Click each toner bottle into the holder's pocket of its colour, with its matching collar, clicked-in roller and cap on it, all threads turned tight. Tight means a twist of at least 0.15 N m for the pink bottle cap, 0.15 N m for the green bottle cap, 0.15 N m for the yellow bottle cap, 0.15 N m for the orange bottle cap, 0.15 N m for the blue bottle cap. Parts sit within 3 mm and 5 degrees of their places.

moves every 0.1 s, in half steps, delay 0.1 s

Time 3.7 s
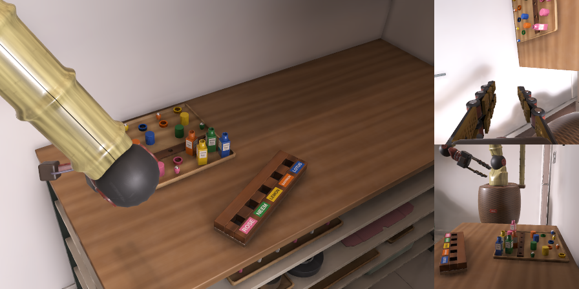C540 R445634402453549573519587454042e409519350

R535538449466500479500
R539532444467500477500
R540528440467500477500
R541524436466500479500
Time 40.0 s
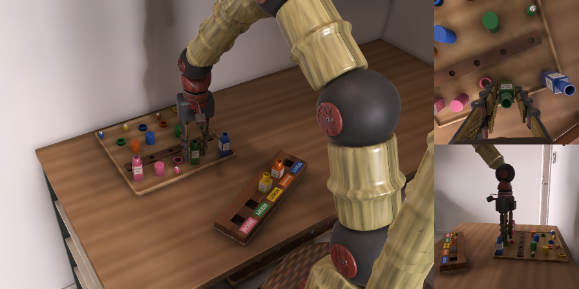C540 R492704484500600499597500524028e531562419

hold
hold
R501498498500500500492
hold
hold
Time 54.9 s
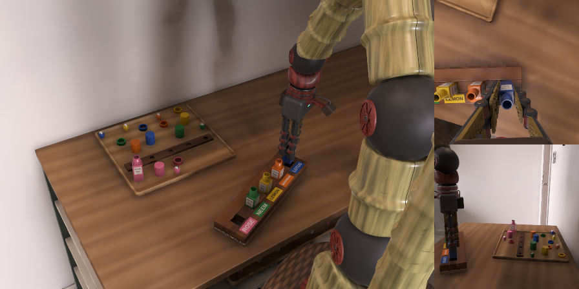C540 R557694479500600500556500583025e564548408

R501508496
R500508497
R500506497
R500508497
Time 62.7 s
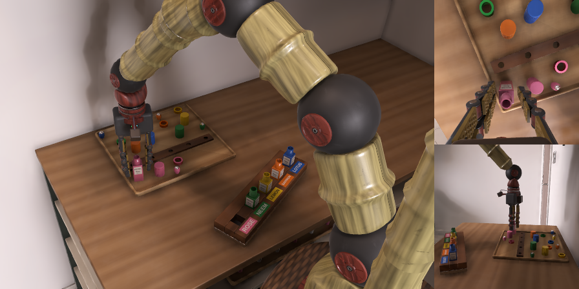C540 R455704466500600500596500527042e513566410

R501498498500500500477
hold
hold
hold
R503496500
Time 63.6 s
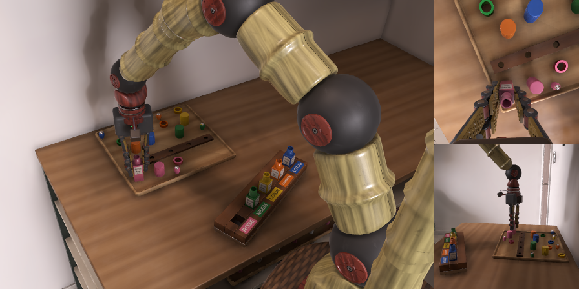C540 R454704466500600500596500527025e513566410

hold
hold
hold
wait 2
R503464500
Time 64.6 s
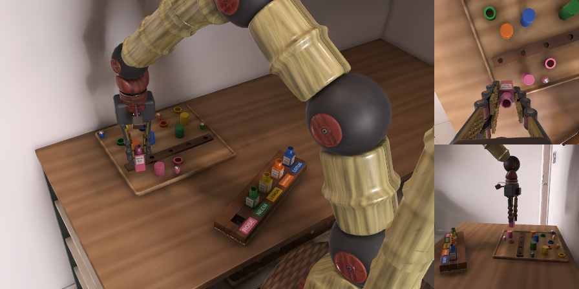C540 R458692464500600500595500532025e517560406

R595468444498474499500
R608474437498472499500
R610474435500470497500
R610476435500472497500
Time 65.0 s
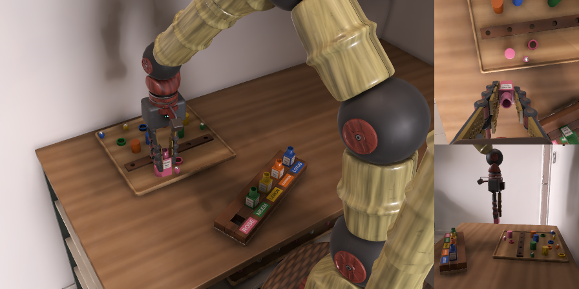C540 R478685452499600500587501550025e531548396

R610476435500472497500
R608476437498472499500
R608476437497472497500
R604478439500472497500
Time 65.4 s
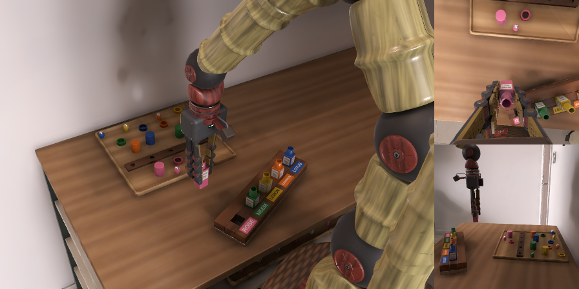C540 R504680437499600500573501569025e551538378

R596482442500472497500
R576502454500474497500
R556528468500478497500
R529554485497486497500
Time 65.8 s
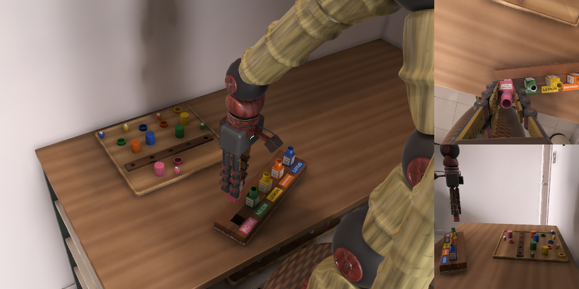C540 R519680427499600501560500580025e560535368

R511566496498496499500
R503556500
R501536498
R504514495
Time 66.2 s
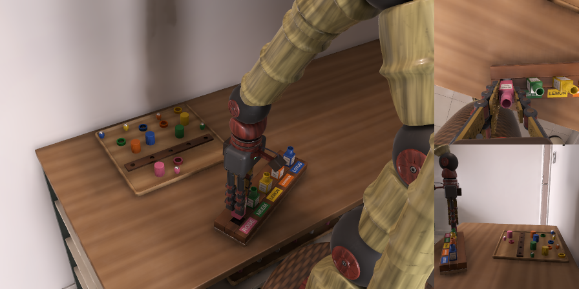C540 R521694426501600499557500583025e555539376

hold
R503496500
hold
hold
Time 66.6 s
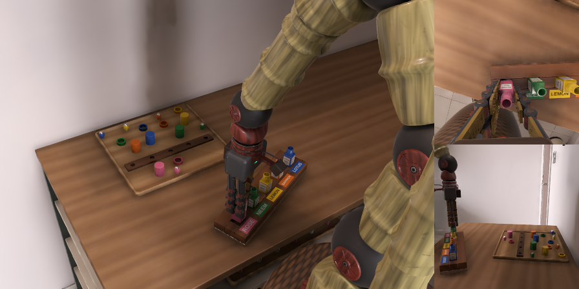C540 R521694426500600500557500582025e554539377

hold
R501498498
R500502497
R500506497
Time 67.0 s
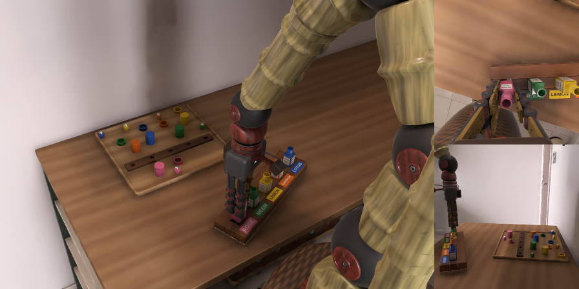C540 R521694426500600500557500582025e554539377

R500508500
R502510501
R503510500
R501508498
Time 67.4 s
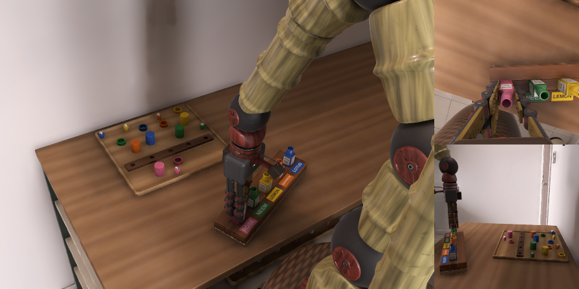C540 R521697426500600500557500582025e553540379

R501508498
R503508500e490504515
R503508500e490504515
R501508498e491504514
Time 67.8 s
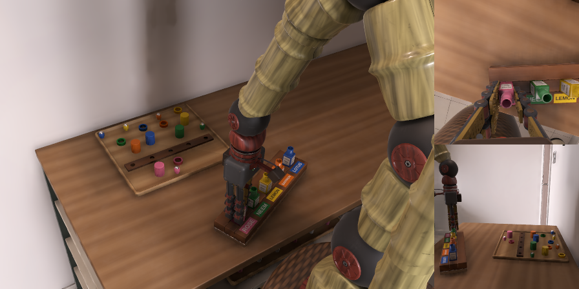C540 R521700426500600500557500582025e551541381

R501508498e492506512
R501508498e492506512
R503508500e494508510
R501508498e494508510
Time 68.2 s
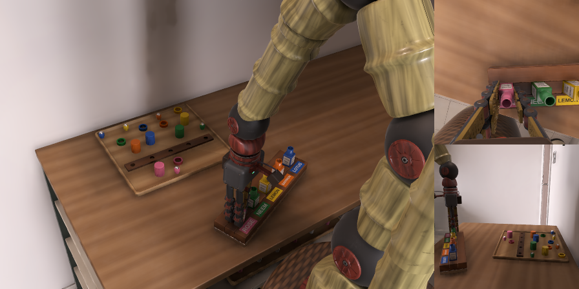C540 R521702426500600500557500582025e550542383

R503512497e491508514
R503516497e490510515
R503520497e489510517
R500498500
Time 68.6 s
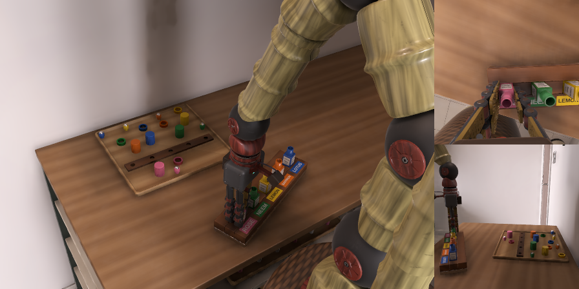C540 R521702426500600500557500582025e550542384

hold
hold
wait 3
R501494498
R501492498
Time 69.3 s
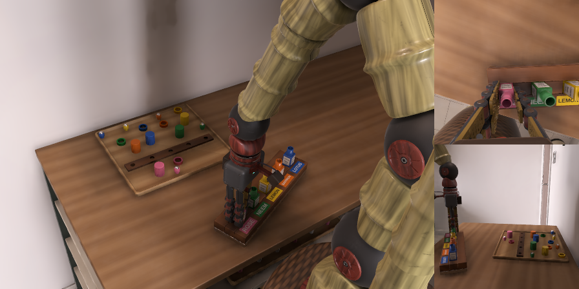C540 R521702426500600500557500582025e550542383

hold
hold
R501494498
R501496498500498500513
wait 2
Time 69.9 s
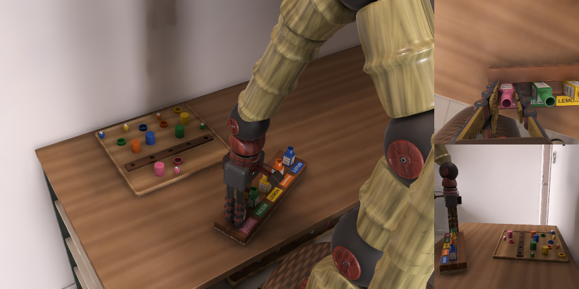C540 R521702426500600500556500583025e550542383

hold
R501498498500500500500
hold
hold
hold
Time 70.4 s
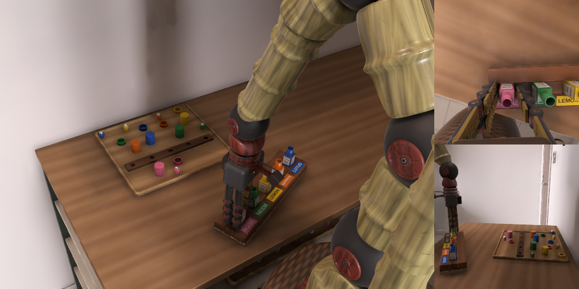C540 R521702426500600500556500583038e550542383

R503466500
R502434501
R496420507500504500500
R489428517500508500500
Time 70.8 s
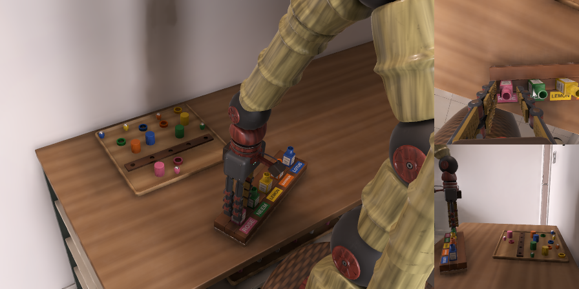C540 R521691427500600500557500582038e555538375

R468454547500512500500
R448482574500516500500
R435508592497518500500
R433520598499518502500
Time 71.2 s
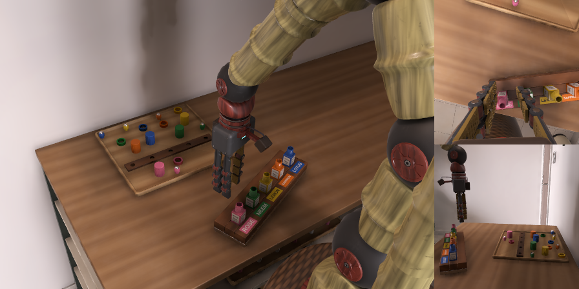C540 R512686438500600500564500576038e553538378

R436526598502518501500
R437526596502516501500
R436528595502516501500
R434530596503518503500
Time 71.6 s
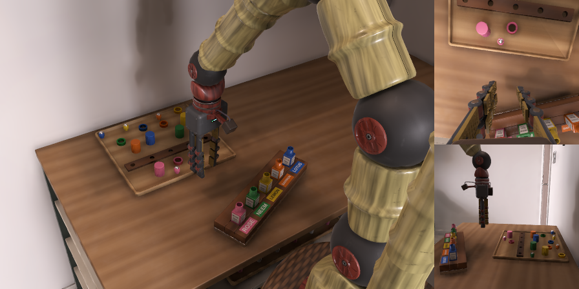C540 R496693462501600498575501566038e538549401

R434530594504518501500
R438530589502518501500
R449532572502516501500
R465536551503514503500
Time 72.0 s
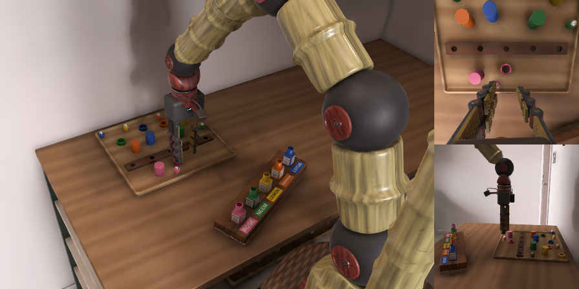C540 R483700481501600498583500556038e528561416

R482534527
R495526509503504503500
R501512498
hold
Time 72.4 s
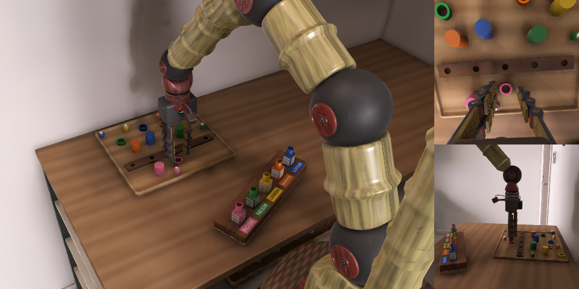C540 R480706484500600499585501552038e525566420

hold
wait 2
R501498498
R500504497
R498512496
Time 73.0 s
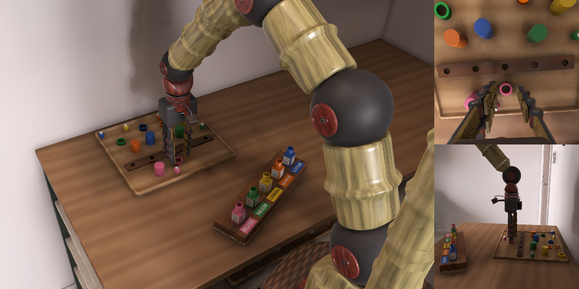C540 R480707484500600500585500552038e525566420

R500516494
R500512497
R501506498
R501502498
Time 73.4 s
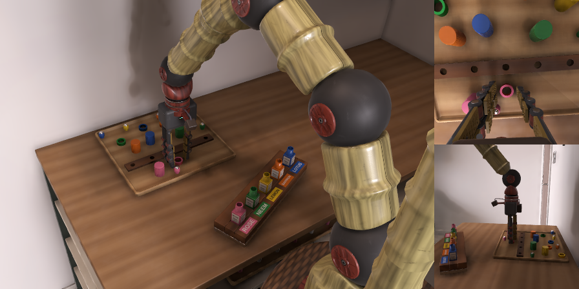C540 R480710484500600500585500552038e524568421

R501500498
hold
R501498498500500500483
hold
hold
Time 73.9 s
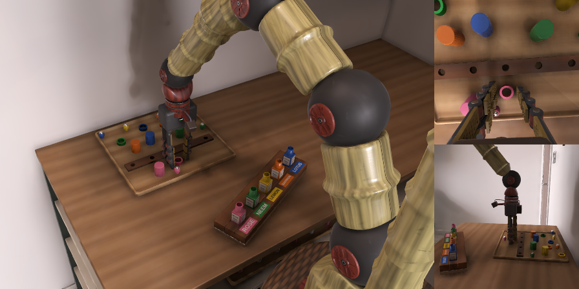C540 R480711484500600500585501552038e524569421

hold
hold
hold
hold
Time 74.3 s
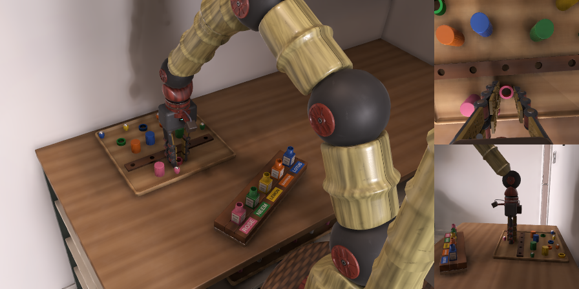C540 R480711484500600500585501552025e524569422

R500496497500500500495
hold
hold
R501496498
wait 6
R500496497
hold
hold
hold
R503464497
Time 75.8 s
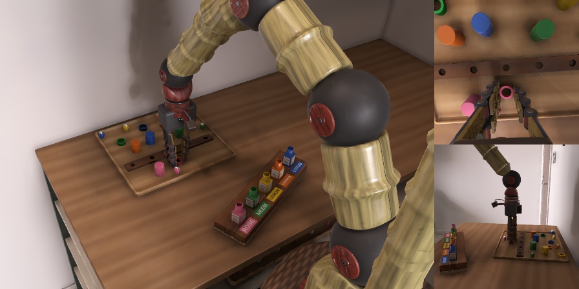C540 R480711484500600500585501552025e524569421

R506432492
R519420474
R535436449
R553452425
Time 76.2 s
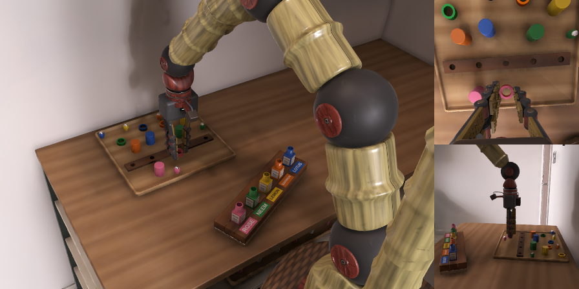C540 R482700482499600500585501552025e527561416

R566462406
R571468400
R572468399
R571468400
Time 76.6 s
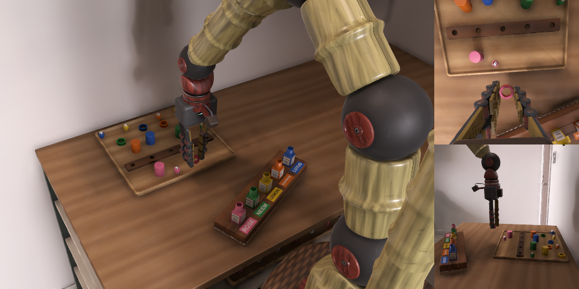C540 R494692463499600501585501552025e538549401

R572470399
R573472402
R570476405
R561488415
